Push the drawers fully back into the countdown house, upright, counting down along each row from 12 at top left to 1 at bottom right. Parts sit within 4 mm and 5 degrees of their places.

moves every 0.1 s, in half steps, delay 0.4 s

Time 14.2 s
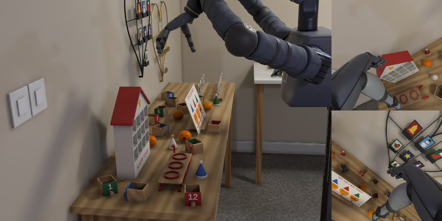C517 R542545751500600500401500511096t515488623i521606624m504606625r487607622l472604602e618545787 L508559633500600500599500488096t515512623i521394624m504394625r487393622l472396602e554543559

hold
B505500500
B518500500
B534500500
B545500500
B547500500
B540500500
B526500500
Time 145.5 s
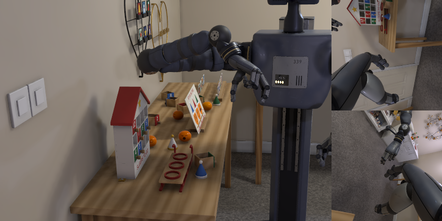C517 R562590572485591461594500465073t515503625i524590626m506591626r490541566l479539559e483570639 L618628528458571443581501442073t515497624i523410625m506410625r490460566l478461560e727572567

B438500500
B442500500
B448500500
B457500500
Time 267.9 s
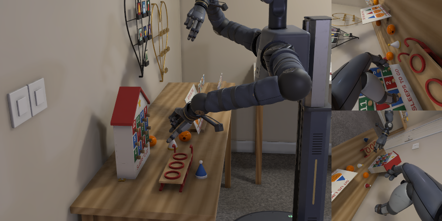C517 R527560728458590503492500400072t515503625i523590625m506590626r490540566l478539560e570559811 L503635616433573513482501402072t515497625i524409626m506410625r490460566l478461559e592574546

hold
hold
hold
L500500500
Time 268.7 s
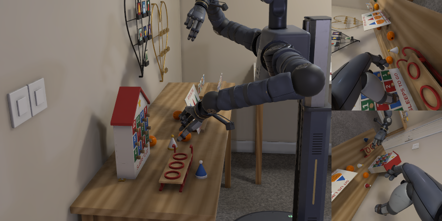C517 R527560728457590503492500400072t515503625i523590625m506590626r490540566l478539560e570559811 L510634615433573513482501402072t515497625i524409626m506410625r490460566l478461559e599571545

hold
hold
hold
hold
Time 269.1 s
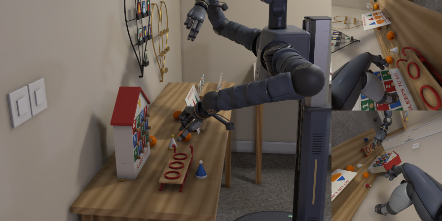C517 R527560728457590503492500400072t515503625i523590625m506590626r490540566l478539560e570559811 L510634615433573513482501402072t515497625i524409626m506410625r490460566l478461559e599571545

done
